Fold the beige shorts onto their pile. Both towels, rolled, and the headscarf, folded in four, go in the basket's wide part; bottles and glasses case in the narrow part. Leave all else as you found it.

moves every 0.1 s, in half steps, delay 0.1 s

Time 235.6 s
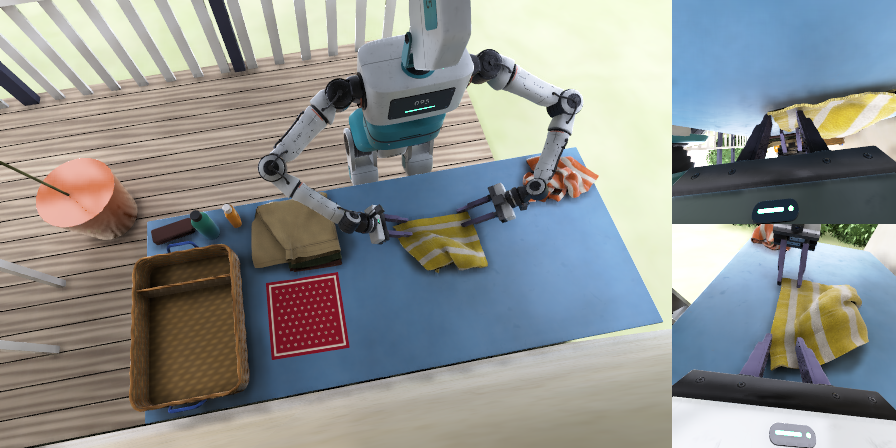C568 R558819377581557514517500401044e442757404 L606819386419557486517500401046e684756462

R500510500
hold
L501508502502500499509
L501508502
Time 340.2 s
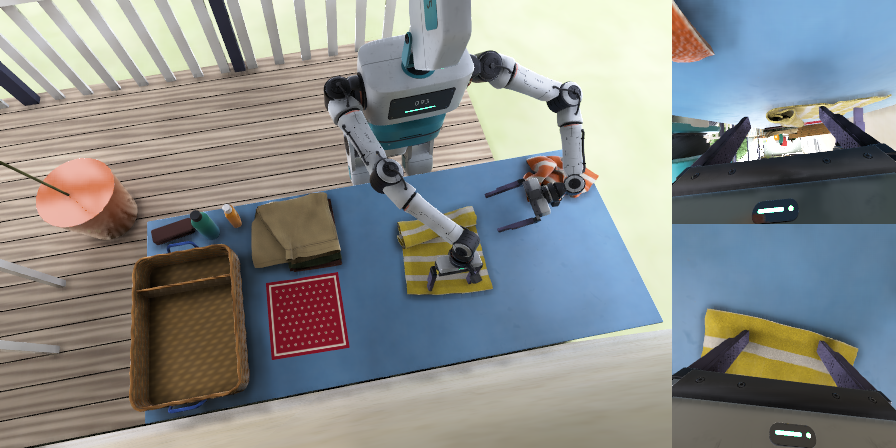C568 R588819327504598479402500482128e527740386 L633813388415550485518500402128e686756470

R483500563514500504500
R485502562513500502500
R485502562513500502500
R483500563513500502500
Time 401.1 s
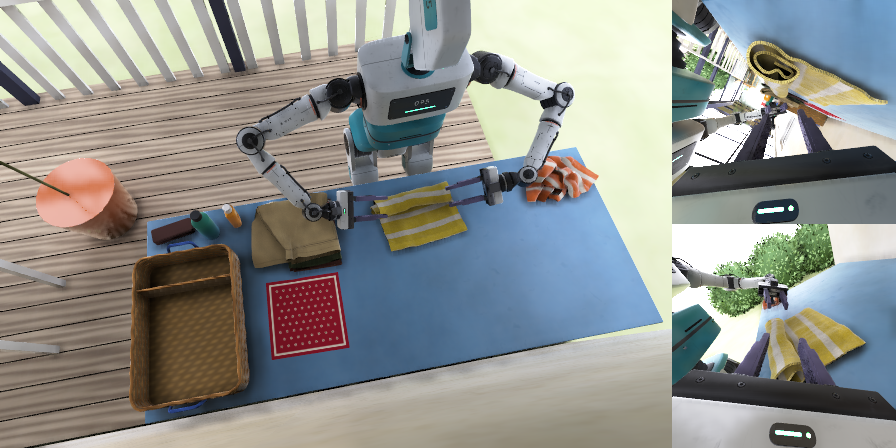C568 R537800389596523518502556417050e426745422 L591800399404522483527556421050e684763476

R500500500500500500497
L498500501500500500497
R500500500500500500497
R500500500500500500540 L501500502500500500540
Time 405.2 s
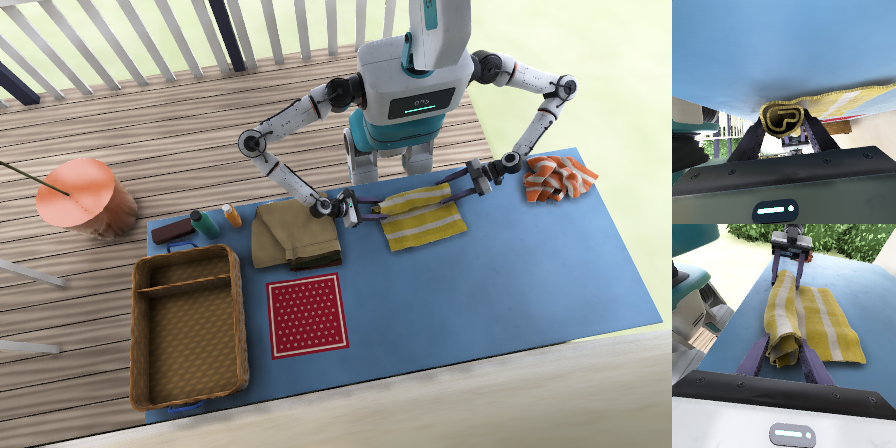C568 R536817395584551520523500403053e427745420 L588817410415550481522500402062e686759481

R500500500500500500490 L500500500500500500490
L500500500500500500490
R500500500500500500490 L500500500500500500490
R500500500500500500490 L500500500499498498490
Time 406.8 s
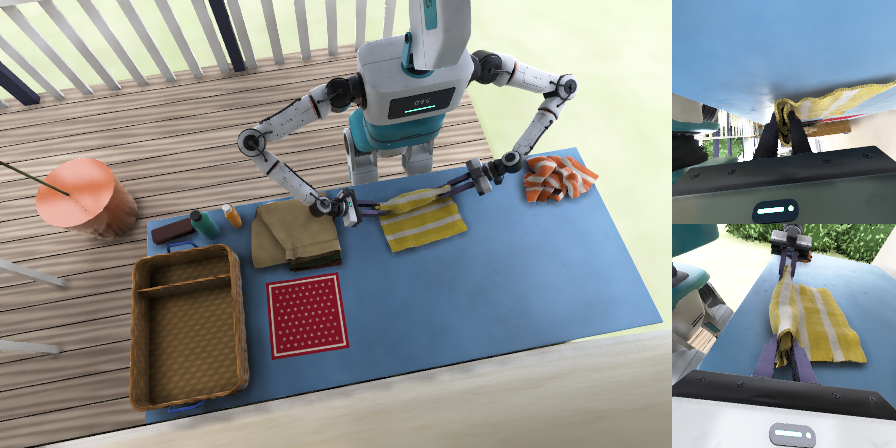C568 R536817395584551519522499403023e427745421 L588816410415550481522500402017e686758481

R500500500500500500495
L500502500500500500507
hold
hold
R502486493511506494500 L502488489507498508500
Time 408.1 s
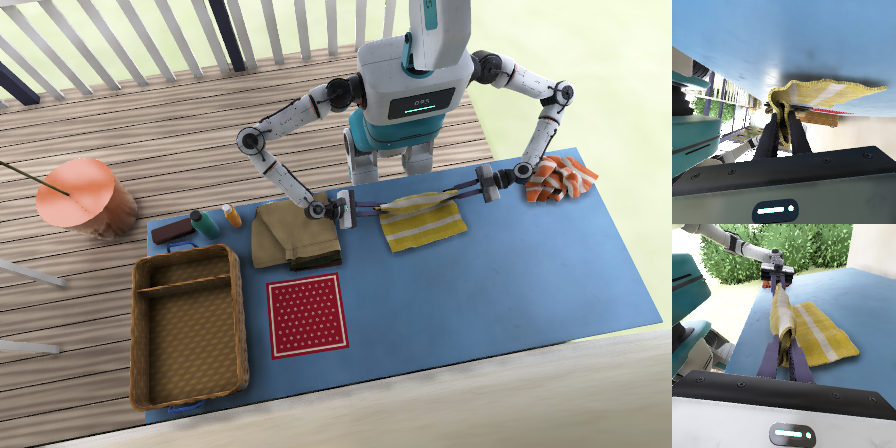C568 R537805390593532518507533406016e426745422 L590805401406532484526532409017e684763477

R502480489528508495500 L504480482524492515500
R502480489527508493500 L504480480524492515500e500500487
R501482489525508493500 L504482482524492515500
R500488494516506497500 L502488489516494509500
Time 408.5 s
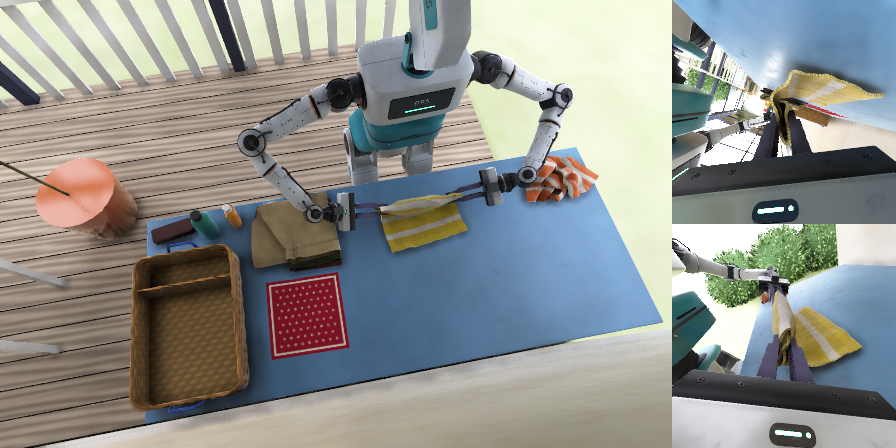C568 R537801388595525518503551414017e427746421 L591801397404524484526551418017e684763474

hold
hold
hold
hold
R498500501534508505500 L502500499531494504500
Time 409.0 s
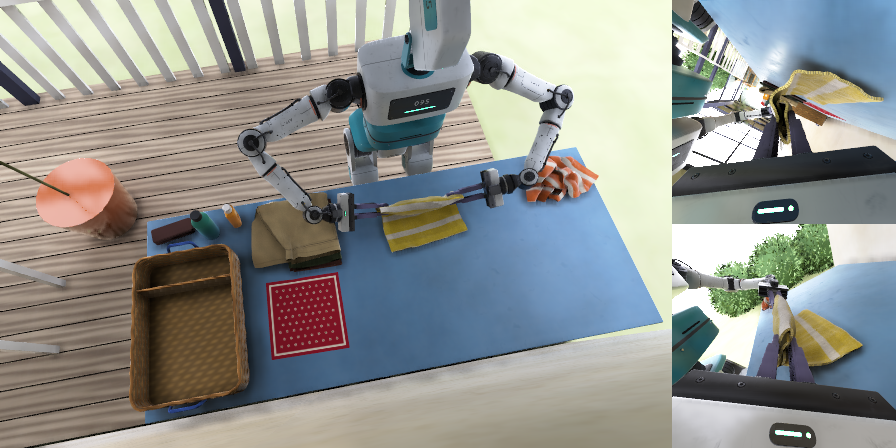C568 R537800387596523517502555417017e427746421 L591800396404522483527556421017e684763474

R498500501565514510500e502490493 L502500499563486510500
R499500498574516513500 L502500499574482513500
R499500498572518513500 L500500500574482513500e501498502
R498502501572518513500 L501500502572482513500
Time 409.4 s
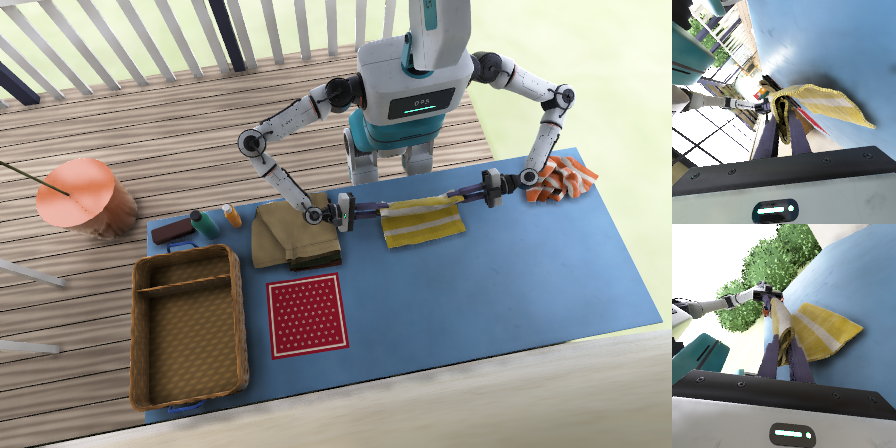C568 R537800387596522518489586449017e427744420 L591800396404522483528585456017e684762473

R498500501574518513500 L501500502572482513500e499502503
R499500498574518513500 L502500499574482513500
R499500498574518513500 L502500499574484513500e500502500
R497500499574516513500 L504500499574482513500
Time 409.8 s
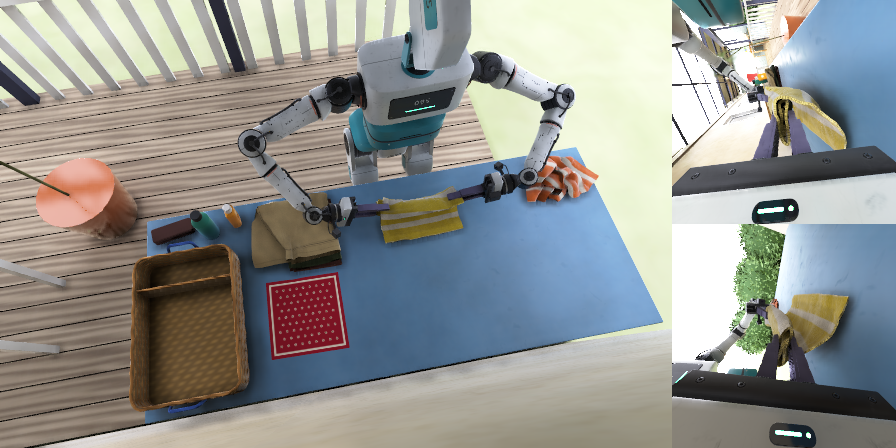C568 R537800387596522517477597504017e428744419 L591800396404522483521597512017e684762473

R497500499574516513500 L502500499574482513500
R497500499574518513500 L502500499574482513500e501500502
R498500501574518513500 L502502499574482513500
R498500501573518515500 L502500499574482513500e501498502
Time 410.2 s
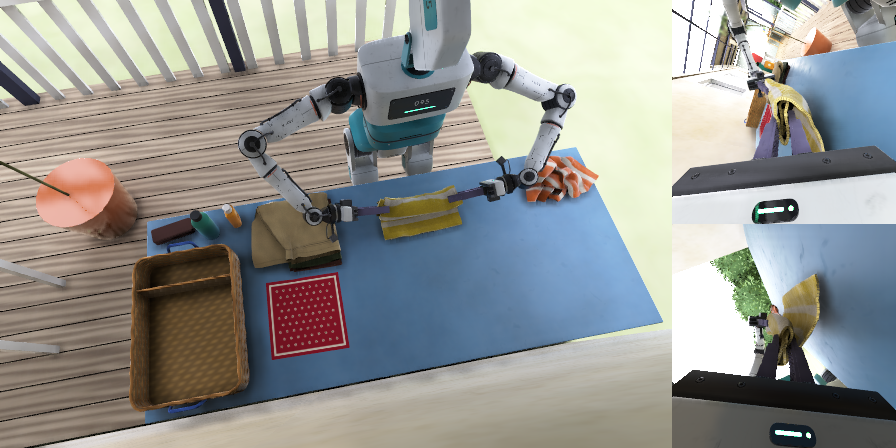C568 R537800387596521518473576558017e428743418 L591800396404522483507577564017e684762473

R499500498573518515500 L504500499574482513500
R497500499574518513500 L503502501574482513500e501498502
R497500499574518513500 L504500499574482513500
R499500498574518513500e502486493 L502500499574482513500
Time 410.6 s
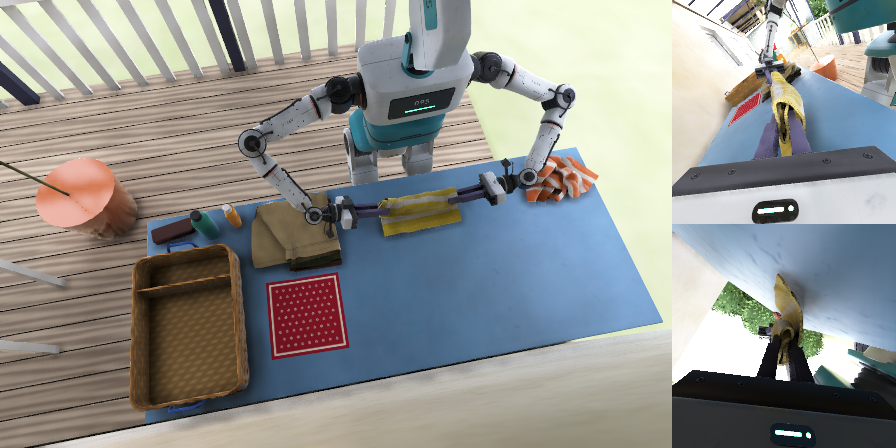C568 R537800387596521517477530593017e428742418 L591800396404522483490531595017e685761473

R497502499574516513500 L504500499574482513500e501500502
R497500499574516513500 L504500499574482513500
R497500499575518515500 L503500501576482512500e501498502
R497500499574518513500 L502500499574482513500e499502503
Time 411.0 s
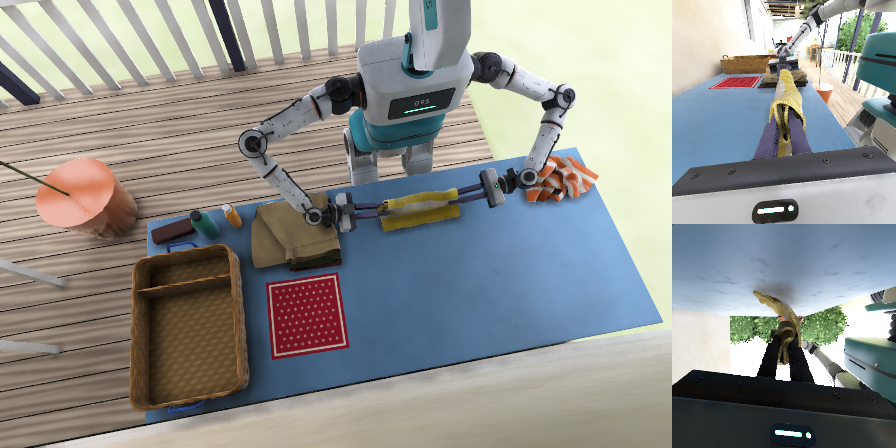C568 R537800387596521517489474596017e428739416 L591800396404522483477474594017e685761473

R498502501574518513500e499500503 L502500499574482513500
R500502500572516513500 L502500499574484513500
R498500501572516513500 L502500499574484513500e500500500
R499498498574518513500e499500503 L500500500574482513500
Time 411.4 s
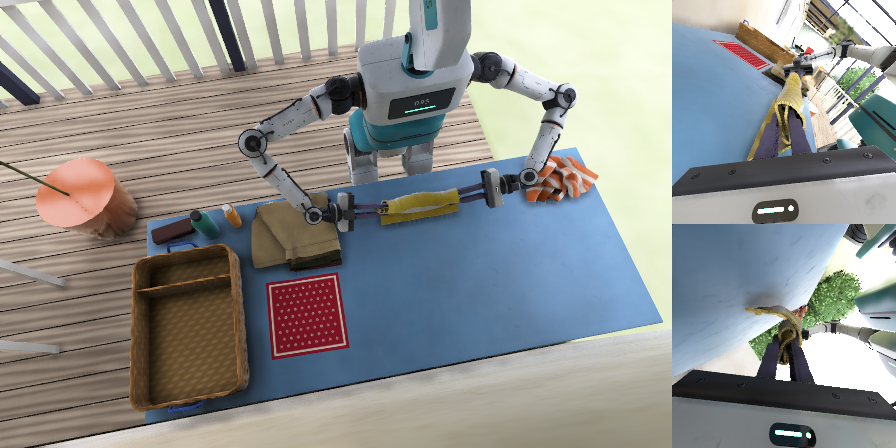C568 R537800387596522516505427568017e429739416 L591800396404522483472427562017e685761473

R500500500574518513500 L501500502574482513500
R498500501574516513500 L503500501574484513500
R500500500570516512500e500498500 L502500499569484510500
R500500500543510509500 L500500500544490506500
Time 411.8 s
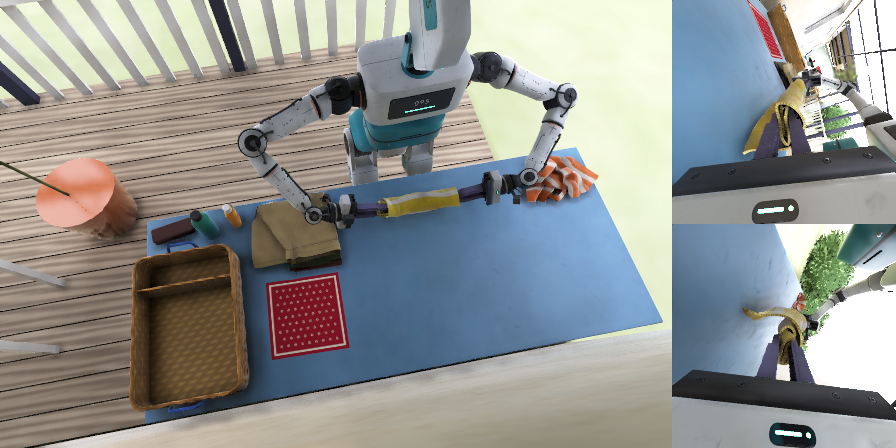C568 R537800387596522516520403517017e428739416 L591800396404522483476403510016e685759472

hold
R498500501502500499500
hold
R500500500
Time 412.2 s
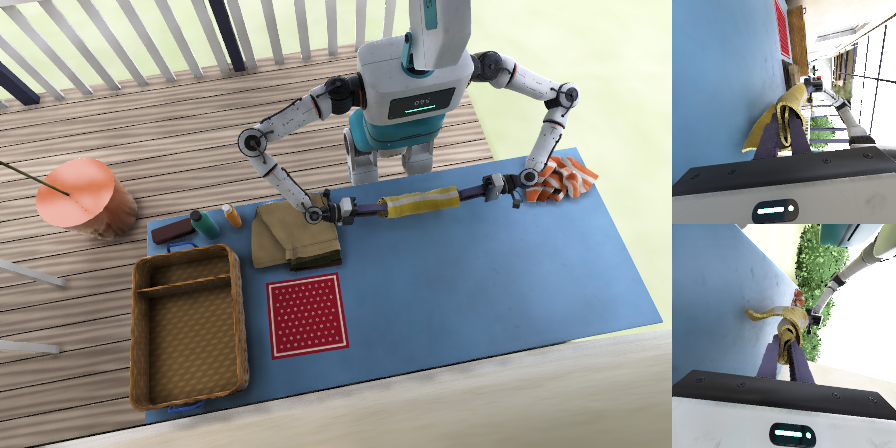C568 R537800387596522516522403504017e428739417 L591800396404523483477403496016e685758472

hold
hold
hold
hold
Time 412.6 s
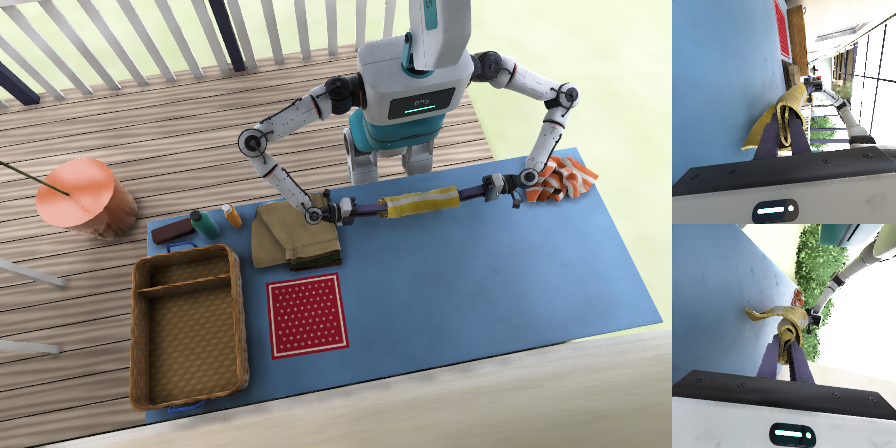C568 R537800387596522516522403505017e428739417 L591800396404523483477403497016e685758472

hold
hold
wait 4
R502496480501500502500 L504496480502500499500
R506492462501500504500 L508492461501500497500
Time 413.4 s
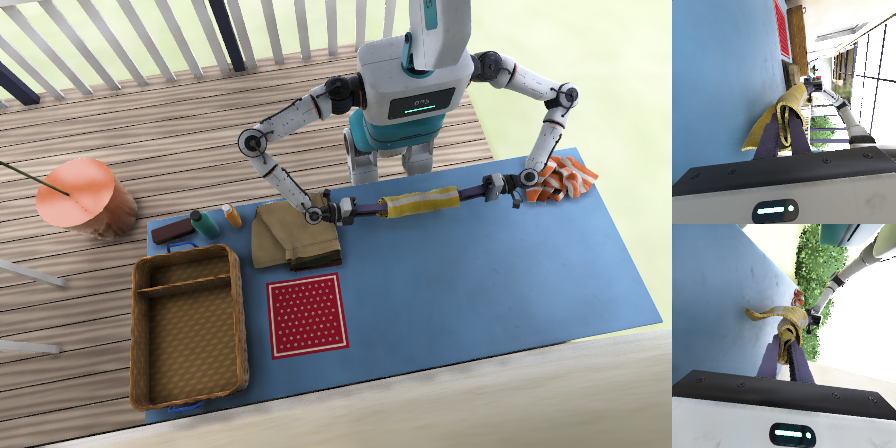C568 R537800387596523516522403504017e429739416 L591800396404523483477403497016e685759470

R509490452 L510490454
R508490455499500503500 L508490455501500497500
R506490456499500504500 L508490455501500496500
R508492455 L508492455501498496500e492494465
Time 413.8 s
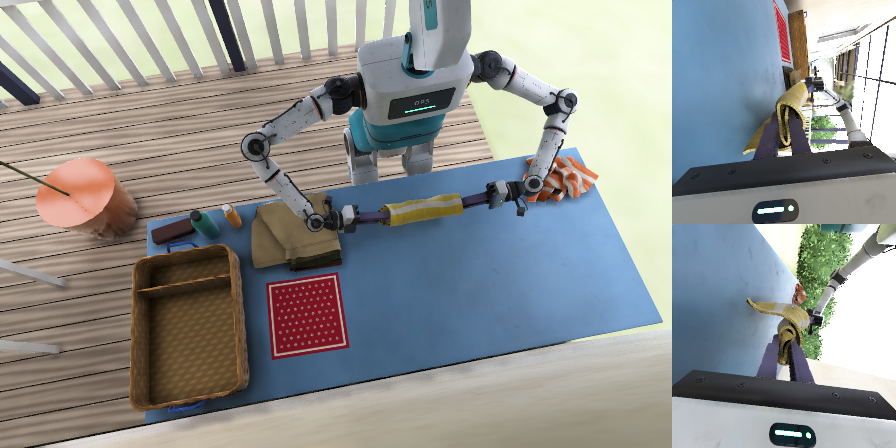C568 R539798377595525516524403505017e433738410 L593798386404525484475403496016e683760463

R509500452499500504500 L509500452501498496500e491492463
R508508451 L510508450e488494458
R508510449499502504500 L508510451502500495500
R506512456499502504500 L508512455
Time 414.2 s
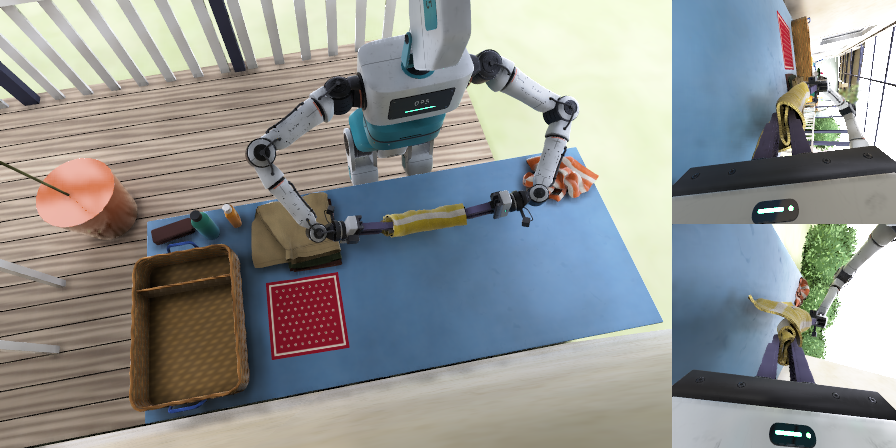C568 R541798366595528516527404505017e438738403 L595798375405527484473404496016e680759454

R502516487498500507500 L504516486502500493500
R496522518498500507500 L498520518501498491500e509490514
R492520532498500507500 L495520534501498491500e515482520
R493522534499502509500 L495522535502500493500e513484519
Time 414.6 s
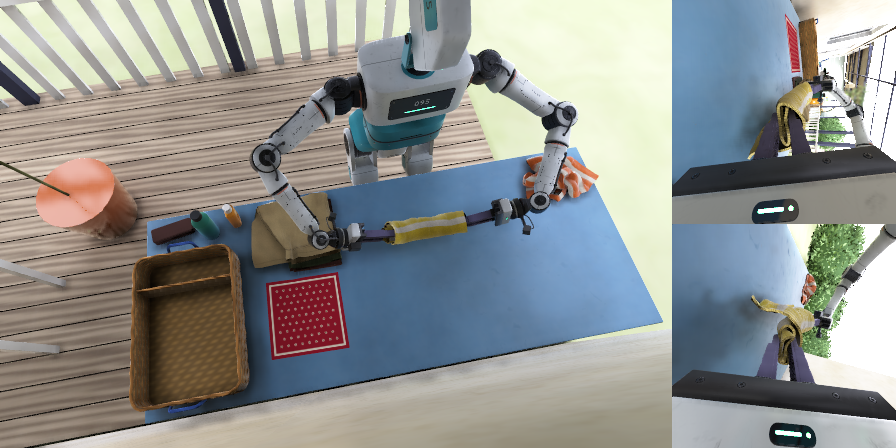C568 R541802365593532516531405506017e439738403 L595802374407533483468405494016e681757454

R495522534499500509500 L496522533502500493500e512486517
R495522534499500509500 L495522535501502491500e510488518
R493522534499500509500 L495520535501502491500e510486516
R493520534499500509500 L496522533501500491500e510478511
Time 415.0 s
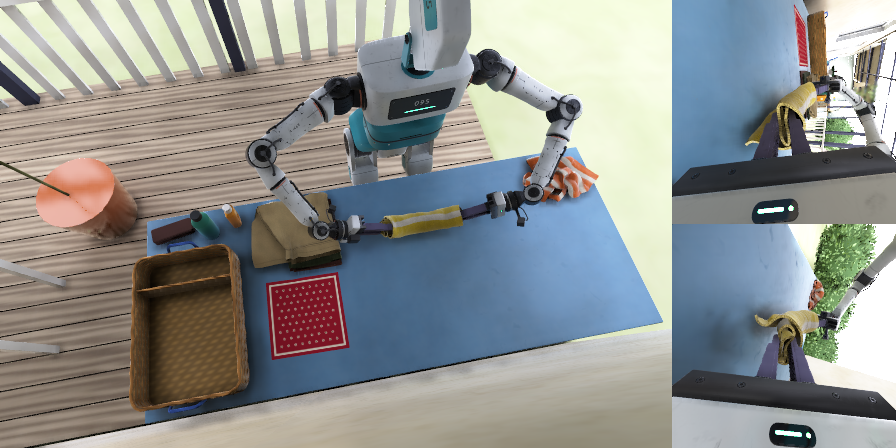C568 R540807372591538515538408507017e435737407 L594807382409538484462408494016e683754458

R493520534499500509500 L495522534501500491500e510478509
R493520534499498509500 L495520534503500490500e510476509
R492520532499500509500 L495520534503500490500e510474509
R494522532499500509500 L496520533501500491500e506478504
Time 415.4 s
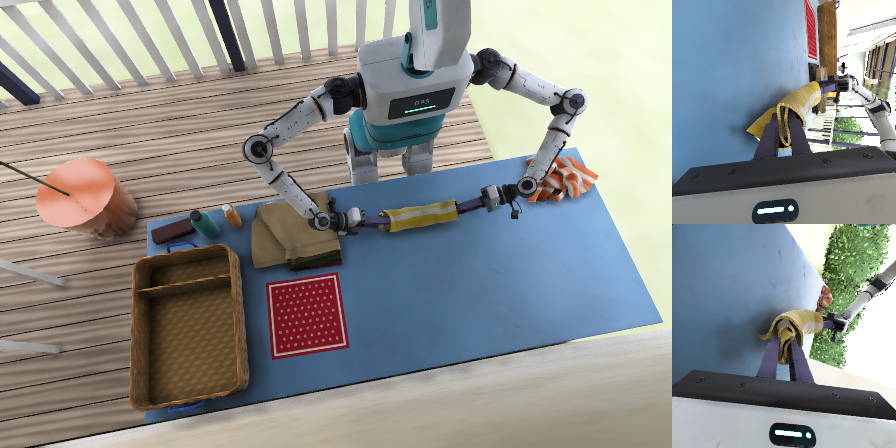C568 R538811380589544515543410508017e433736410 L592811389412544484457410492017e685749460

R495522534499500509500 L496522533501502491500e506478504
R494520532499498511500 L496520531503502490500e504478501
R496510518 L498512520502500493500e502486499
R498504505
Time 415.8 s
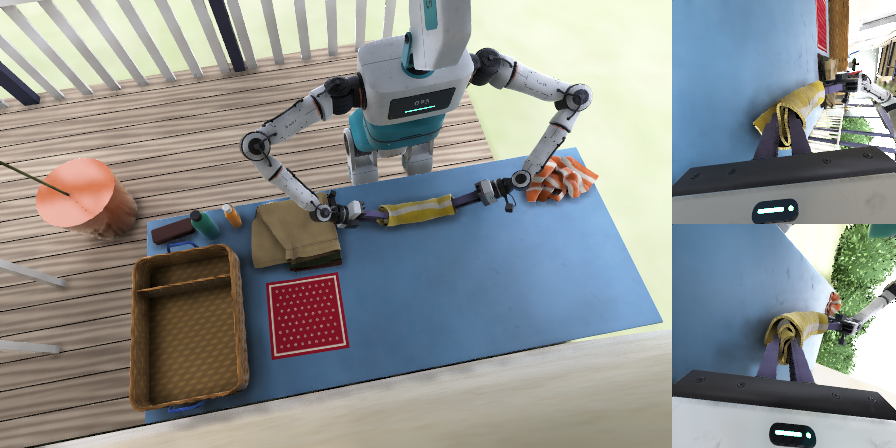C568 R537815387586550514549413509017e431736412 L591816396414550485451413492017e686745460

R498502501500500500500
hold
hold
R500500500500500500510
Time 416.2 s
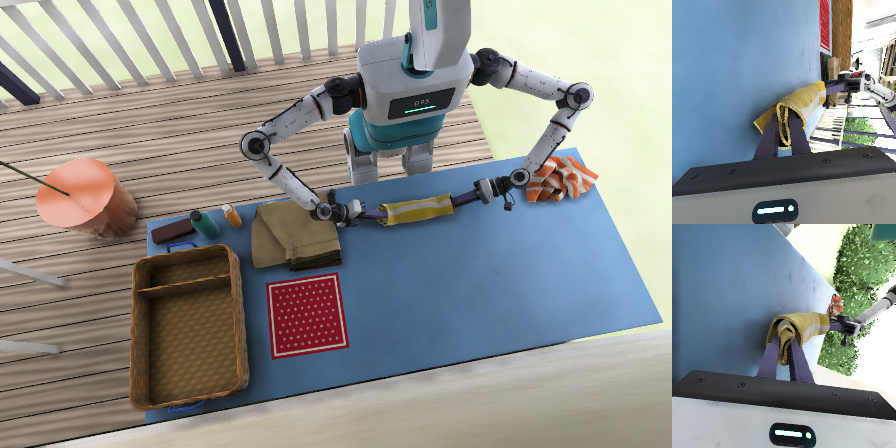C568 R537816387586550514549413509017e431736412 L591816396415550485451413492017e686745460

hold
hold
hold
hold
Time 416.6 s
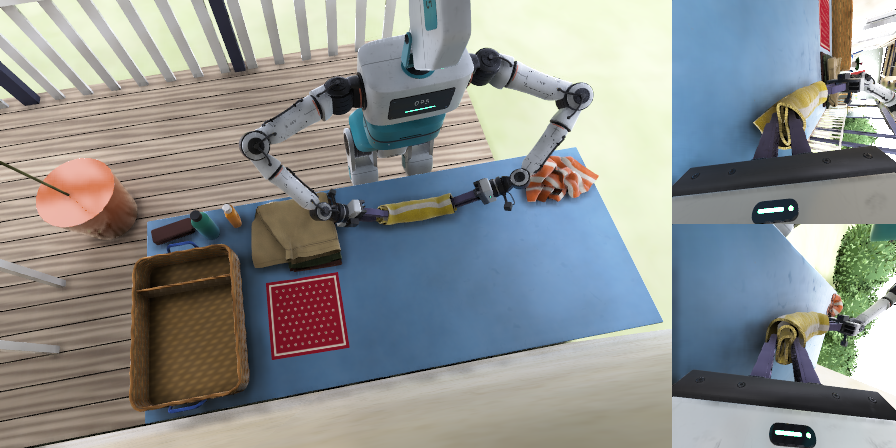C568 R537816387586550514549413509027e431736412 L591816396415550485451413492017e686745460

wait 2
R482496498
R466492495
R460490495e483500529
R462492494e483506531
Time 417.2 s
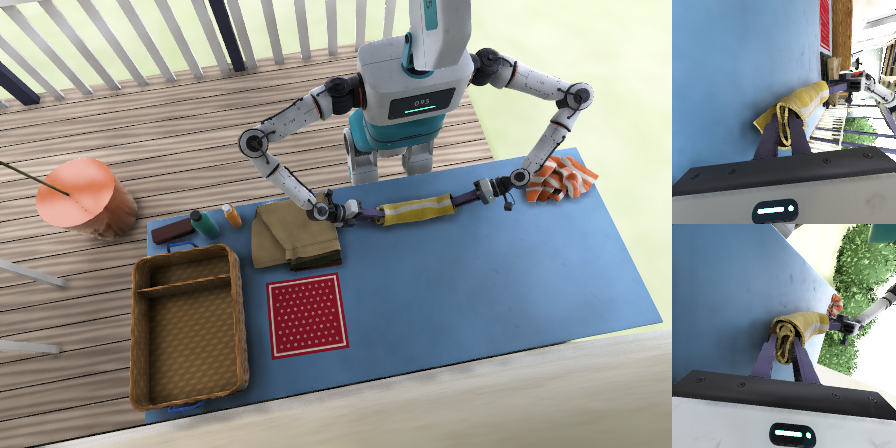C568 R532815386586550514549413509027e429735416 L591816396415550485451413492017e686745460

R461492492e483506531
R462490494e484502529
R468482494e488502527
R473476495501500502500e486500528
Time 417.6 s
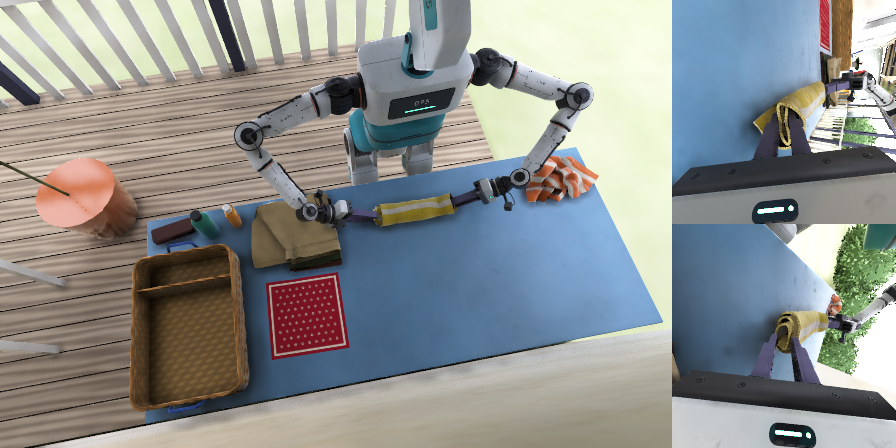C568 R524812385586550514549413509027e425736423 L591816396415550485451413492017e686745460

R475472496
R477472495
R486484496
R496496499
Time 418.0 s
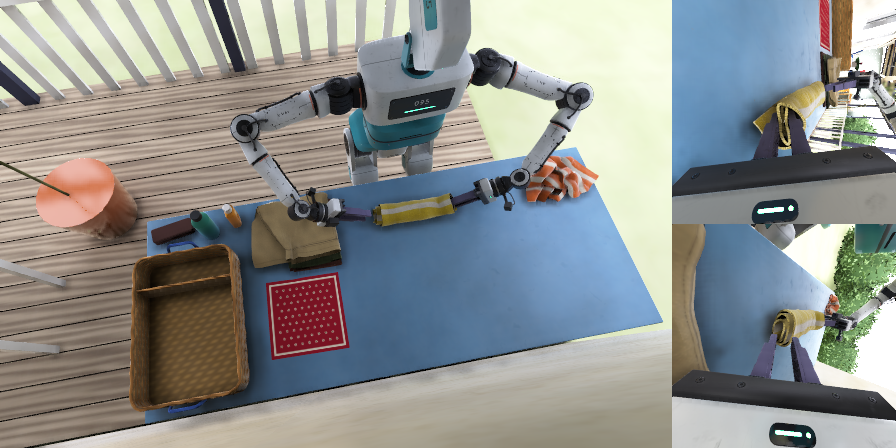C568 R519807384585550514550414509027e423736428 L591816396415550485451413492017e686745460

hold
hold
R502496499500500500540
R504480501496498501540
R509464501490494501540
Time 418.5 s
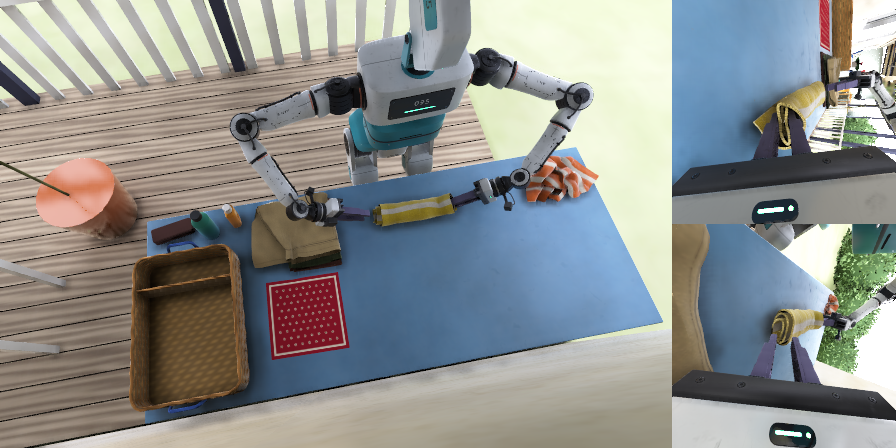C568 R519806384585551514550414509027e423736428 L591816396415550485451413492017e686745460

R509464501492494501540
R505476502496498501540
R504480501496498501540
R506480500496498501540e499492503
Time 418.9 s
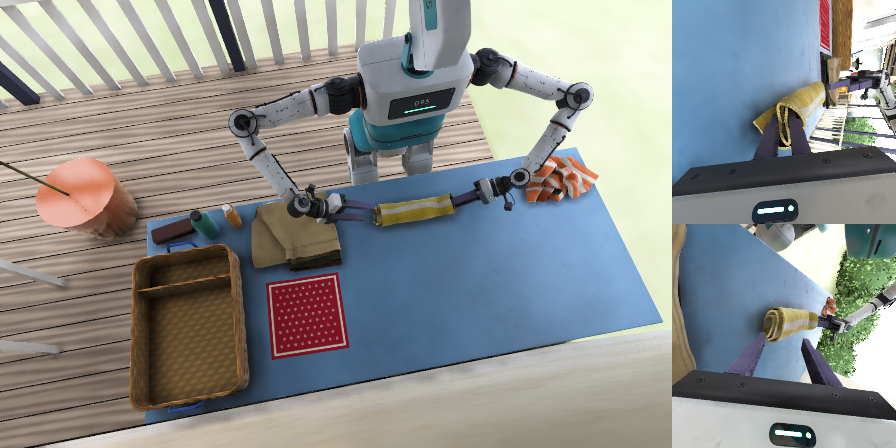C568 R520799384584552514550415515072e422735430 L591816396415550485451413492017e686745460

R506482500494496500532e499492503
R507488502485490499500
R509492501476482498500e503490490 Le502500499
R513494500472480499500
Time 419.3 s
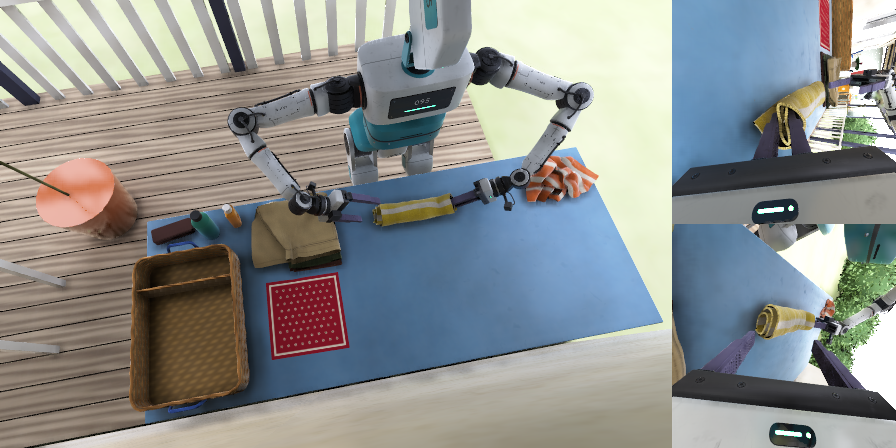C568 R522796384583554514549417525107e422734430 L591816396415550485451413492017e686745460

R512494498472480499500
R511496502472478497500
R511496501472478497500
R511496501472480497500e502504493
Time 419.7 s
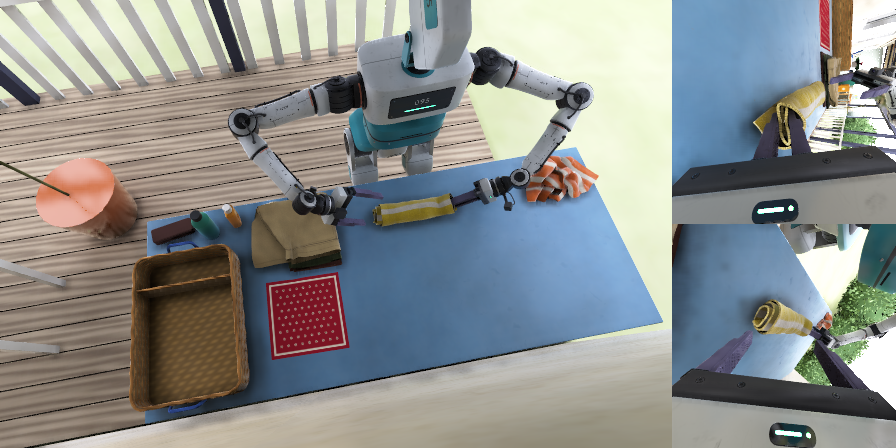C568 R524794384582555516541424551115e423732427 L591816396415550485451413492017e686745460

R511494501472480497500e502506495
R511494501472480499500e501502491
R513494500472480499500
R513496500473480496500
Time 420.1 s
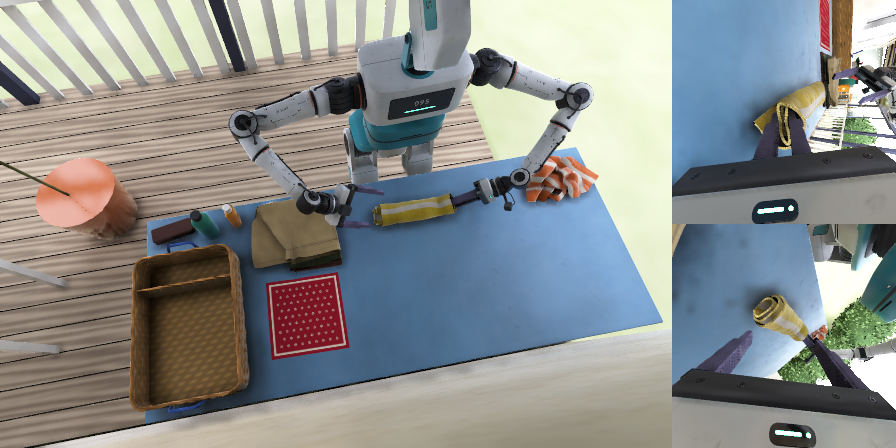C568 R527793384580558516531437572115e424733426 L591816396415550485451413492017e686745460

R511496501472480497500
R510494499472480499500
R512494498472480499500
R512496498472480497500
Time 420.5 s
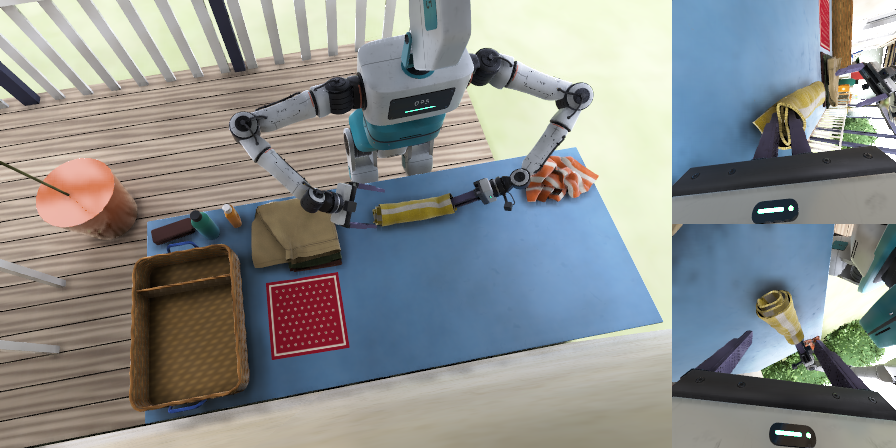C568 R529792384578560516517454587115e425732424 L591816396415550485451413492017e686745460

R511496501472480497500
R511494501472480497500
R513494500472480497500
R513494500472480499500
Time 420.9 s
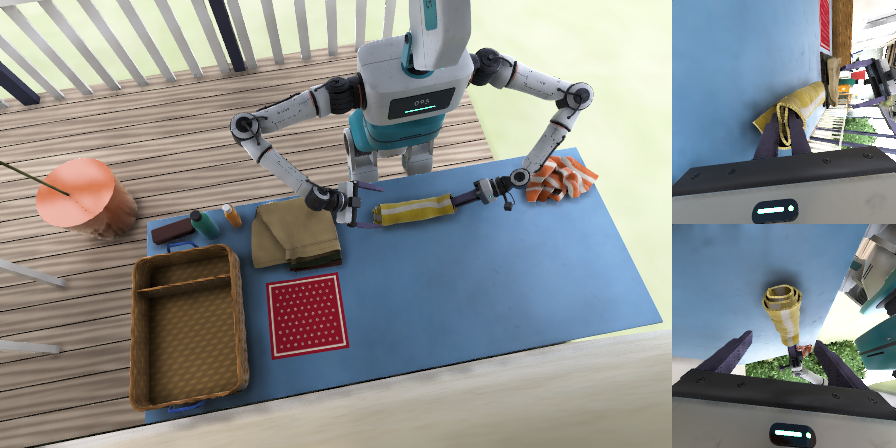C568 R532791384577561515502475597115e425732422 L591816396415550485451413492017e686745460

R510496499472480499500
R510494499472480497500
R511496501473478496500
R511498502474476498500
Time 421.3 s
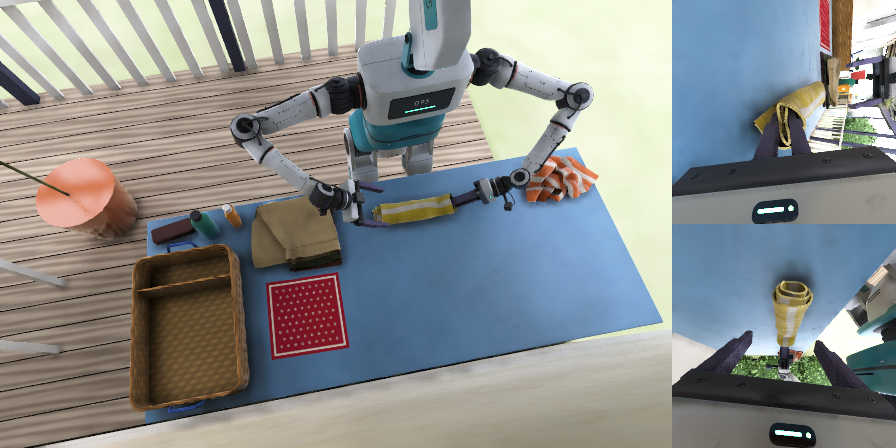C568 R534790384576563513486496599115e426731421 L591816396415550485451413492017e686745460

R511500501474476498500
R509500501474474498500
R510502503474474498500
R511502502474474498500
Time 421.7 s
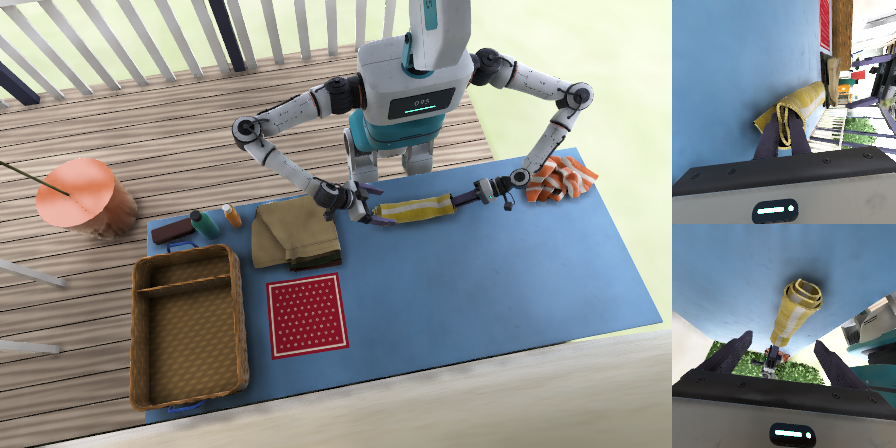C568 R537790384574565515467516593115e428731418 L591816396415550485451413492017e686745460

R511500502474474498500
R509500501473474501500
R510502503472476499500
R510502503474476498500
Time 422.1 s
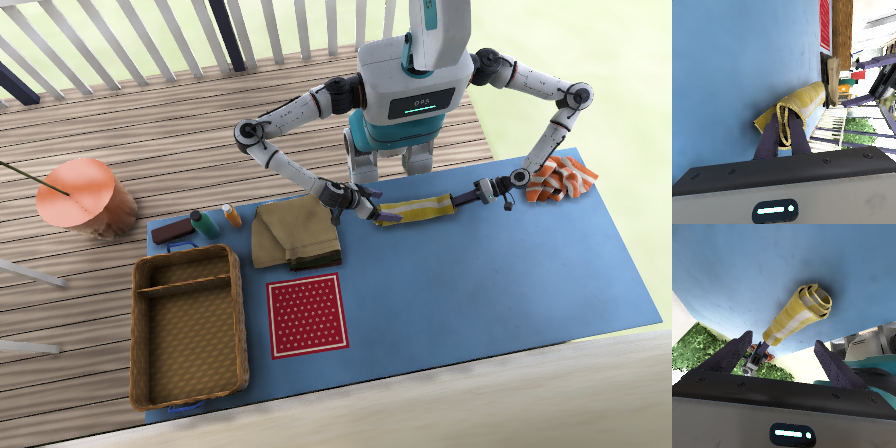C568 R539790385571568516449534579115e429730415 L591816396415550485451413492017e686745460

R510502503474474498500
R511500501474474498500e510492486
R511500501474474498500e512488485
R509502501474474498500e509492489
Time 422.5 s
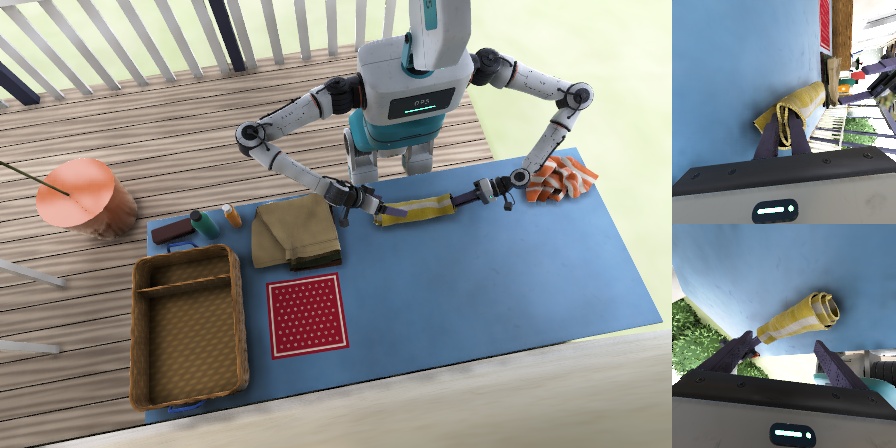C568 R541790385569570516436549559115e431729412 L591816396415550485451413492017e686745460

R510502503474474498500e511496488
R510500503475474500500e507496489
R511500501475474500500
R511502501474474498500
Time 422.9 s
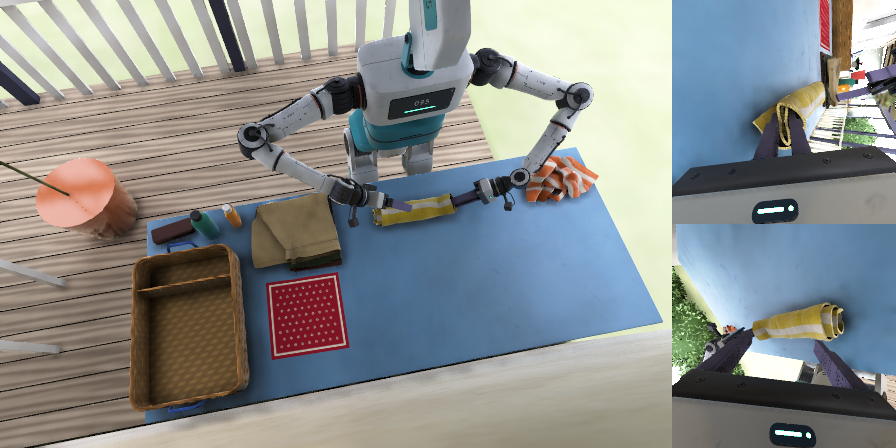C568 R544791386566573516427559534115e433728409 L591816396415550485451413492017e686745460

R509502501474474498500
R509500501474474498500
R511500501474474498500
R511502501474474498500
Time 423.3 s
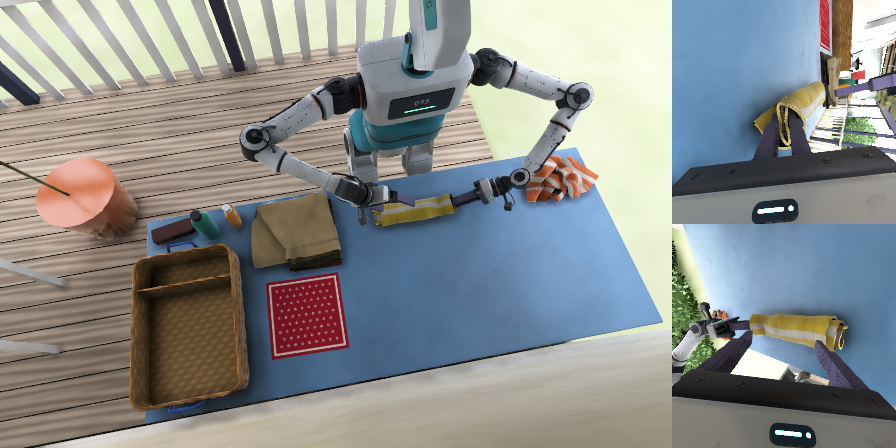C568 R546791386564575514424564506115e435728407 L591816396415550485451413492017e686745460

R511502501474474498500
R510502503476474498500
R506504504477472500500
R506506504478470499500
